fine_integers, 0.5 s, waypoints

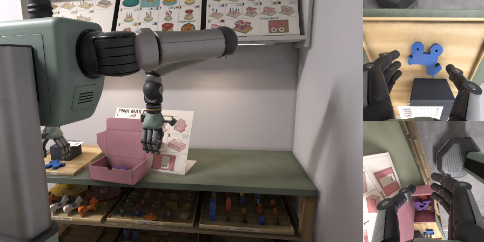R 400 -160 165, 7 3 -100, -100 2 -7, 30, tips 0 -25 145, 23 23 147, 0 23 147, -23 23 147. L 416 395 66, 0 0 -100, -16 99 0, 93, tips 0 56 145, 23 -55 147, 0 -54 147, -23 -55 147. Base. Camera -587 -683 508, 90 37 -21, 38 -93 -2
39970,-16014,16519,-21527,21885,-366,2974,0,-2489,14491,2303,2348,14699,0,2254,14703,-2303,2305,14674,41612,39531,6618,-2567,31310,9,9308,0,5641,14517,2303,-5491,14679,0,-5437,14665,-2303,-5468,14659,0,0,0

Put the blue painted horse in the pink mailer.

39837,-16022,16572,-21515,21870,-357,2992,0,-2531,14558,2303,2391,14689,0,2264,14697,-2303,2264,14668,41449,39580,2586,-2611,31348,-89,9302,0,5691,14519,2303,-5469,14684,0,-5522,14699,-2303,-5498,14656,6,12,-1
